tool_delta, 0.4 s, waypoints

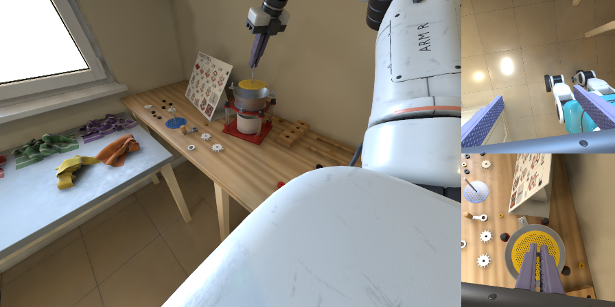R 89 154 685, -19 92 35, 87 0 49, 7. L -323 157 -146, 0 100 0, 70 0 72, 128. Base. Head -46 43. Camera 465, 0 68 73, 100 0 0

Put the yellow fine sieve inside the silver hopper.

R476499558500500500493 L500500500 B499500500 E500500
